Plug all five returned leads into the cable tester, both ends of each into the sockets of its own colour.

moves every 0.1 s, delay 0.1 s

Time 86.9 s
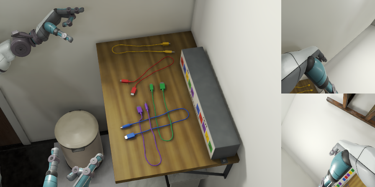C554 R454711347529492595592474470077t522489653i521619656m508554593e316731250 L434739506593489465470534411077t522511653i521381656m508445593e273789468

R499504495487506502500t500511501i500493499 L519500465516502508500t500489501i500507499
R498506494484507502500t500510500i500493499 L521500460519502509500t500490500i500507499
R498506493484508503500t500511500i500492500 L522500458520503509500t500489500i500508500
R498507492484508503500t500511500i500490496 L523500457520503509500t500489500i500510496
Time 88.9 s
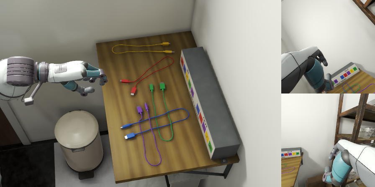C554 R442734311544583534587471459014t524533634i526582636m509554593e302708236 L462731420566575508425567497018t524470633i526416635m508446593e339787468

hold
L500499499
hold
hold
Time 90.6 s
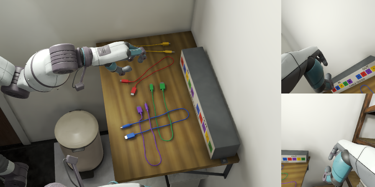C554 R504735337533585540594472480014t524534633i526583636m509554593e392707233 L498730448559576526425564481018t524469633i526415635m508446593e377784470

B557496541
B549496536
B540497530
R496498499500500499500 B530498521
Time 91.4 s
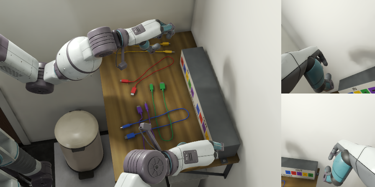C554 R540736362527586544596473494014t524534633i526583636m509554593e439707241 L519731471554577535429564470018t524469633i526415635m508446593e392784474

hold
hold
hold
hold
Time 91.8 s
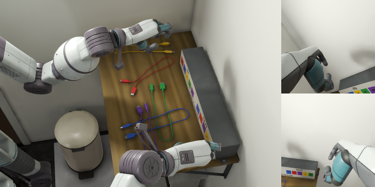C554 R538735361528585544596472494014t524534633i526583636m509554593e438707241 L517730470554576535429564470018t524469633i526415635m508446593e392784474

hold
hold
hold
hold
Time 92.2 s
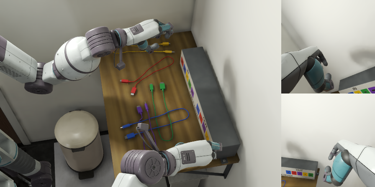C554 R539735362528585544596472494014t524534633i526583636m509554593e438707241 L517730471554576535429564470018t524469633i526415635m508446593e392784474

R501509500500500501500e498519503 L501509500500500501500e498510481
R500521500500500502500e496547508 L501521500500500502500e497524456
R499531500e495568512 L500529499e499534441
R500522499e495572514 L500521499e506534441
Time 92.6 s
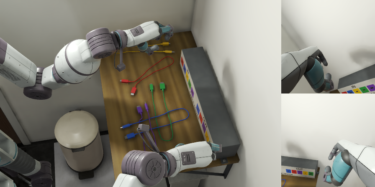C554 R539739362526586544596474494014t524534633i526583636m509554593e437715242 L517735471553578534428562470018t524469633i526415635m508446593e391788466

R502507499500500498500e495566517 L500507500e512525447
R501494500500500497500e494553520 L500495501501499497500e512512454
R501490500e495531515 L500491501e507502470
Le501498487
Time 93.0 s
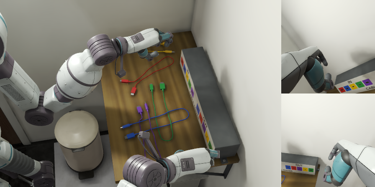C554 R539745362526586544596473495014t524534633i526583636m509554593e435742249 L518740470554577534428563471018t524469633i526415635m508446593e394799444

hold
hold
R499506498 L501511501500501504500t500499500i500501500e497500519
R498511495 L502523502501503509500i500502500m500500499e495500540
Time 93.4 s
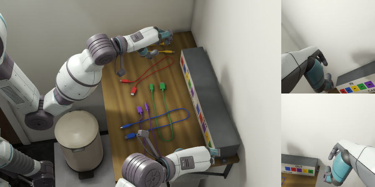C554 R539744362527586544596472494014t524534633i526583636m509554593e435745251 L517739471554576535429564470018t524469633i526415635m508446593e394799441

R497516493 L504535504502504513500i500501500e494497562
R496520492 L505543504502505516500e495491576
R496522490 L505548506503505519500i500499500e498488569
R497524489 L505551506503505521500e501489544
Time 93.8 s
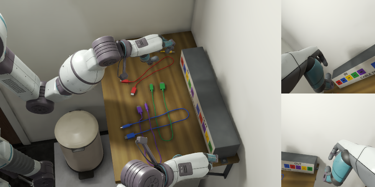C554 R538750359527586544596472494014t524534633i526583636m509554593e430745248 L518752472543583535418552476017t524468633i526416635m508446593e392797464

R497524488 L505553505504506521500
R496523487 L506552503505506520500
R496522489 L506552504506506520500
R497518492 L506550504506505519500
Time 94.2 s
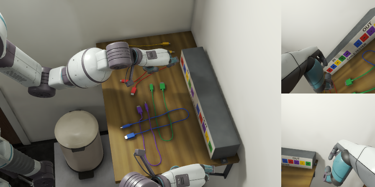C554 R536759354527586544596472495014t524534633i526583636m509554593e423744245 L519774474520590539405528486017t524468633i526416635m508446592e393794477

R498514494 L504542504505504516500
R499510496 L503531502504504511500
R499505497 L502515501502502506500
R499501499 L500505500
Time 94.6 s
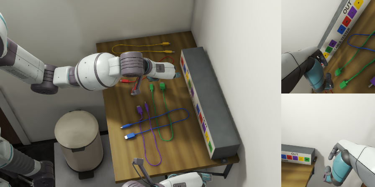C554 R535766351527586544596472494014t524534633i526583636m509554593e419745243 L520793476502588547400505494017t524468633i526416635m508446592e396792480

L500500499500500500500
hold
L500502500
L500509497
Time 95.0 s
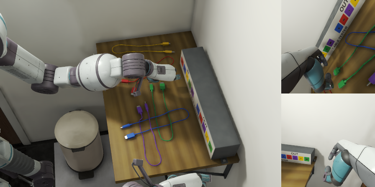C554 R535766351527586544596472494014t524534633i526583636m509554593e418745243 L520793476501588547400504494017t524468633i526416635m508446592e396792480

L500517495500499500500
L500520495500498500500
L501518497
L501515499
